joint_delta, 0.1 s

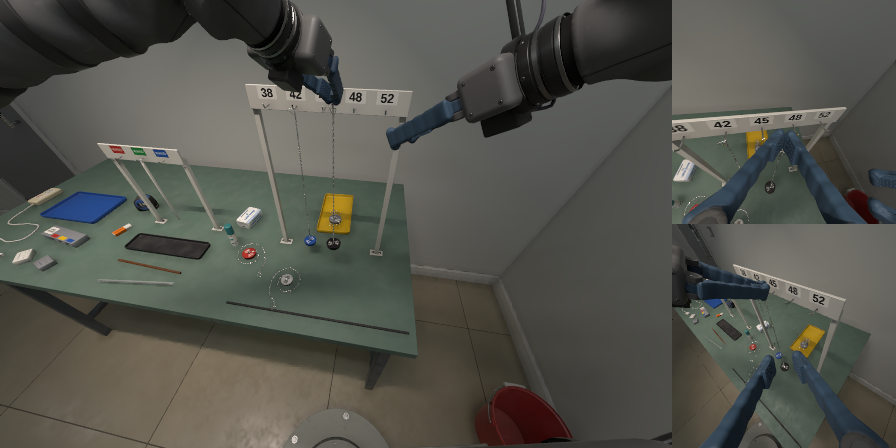R joints 145 60 -106 132 -100 65 27, 455 -127 488, 64 46 -62, 58 -81 0, 26. L joints 118 31 -81 110 -129 82 35, 566 -15 520, 72 -41 -56, -50 -87 0, 0. Camera 102 -3 631, 72 -3 -69, -4 -100 0

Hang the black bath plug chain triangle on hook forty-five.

R486482494500470485537500 L496505500495502495492501
